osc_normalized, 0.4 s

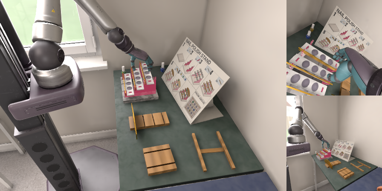R 472 122 940, 1 -1 -100, 97 -25 1, 63, tips 15 10 124, 21 87 125, 4 88 125, -12 88 122, -27 84 110. Base. Camera 156 -725 1544, 27 70 -67, 93 -38 -3

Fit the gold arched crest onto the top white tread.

[-0.271, -0.449, -0.128, 0.012, -0.002, 0.047, 0.44, -0.001, 0.068, 0.000, 0.000, -0.099, 0.000, 0.000, -0.094, 0.001, 0.000, -0.092, 0.001, 0.000, -0.087, 0.001, 0.000, 0.000, 0.000]
